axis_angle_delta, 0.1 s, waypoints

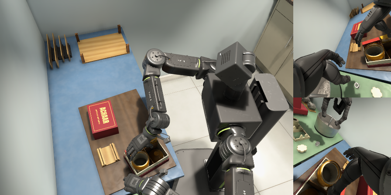R 439 144 168, 0 3 -100, 87 49 2, 81, tips 13 -17 100, 18 96 101, 3 96 102, -11 96 99, -23 93 82. L 462 301 219, -4 -8 -100, -87 50 0, 35, tips 13 -15 105, 20 -64 106, 5 -63 106, -8 -33 56, -17 -33 50. Base. Camera 430 589 1163, -2 -61 -79, -100 3 0

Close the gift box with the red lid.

right position: 0.0 -0.1 0.6; thumb: 0.0 0.0 -0.1; index: 0.0 0.1 -0.1; middle: 0.0 0.0 0.0; ring: 0.0 0.1 0.0; little: 0.0 0.1 0.0
left position: 0.0 0.0 0.0; rotation: 1.00 -0.02 0.01 0.1; gripper: 3.6; thumb: 0.0 0.0 0.0; middle: 0.0 0.0 0.0; ring: 0.0 0.0 0.0; little: -0.1 0.0 -0.1
base: 0.0 0.0 0.0
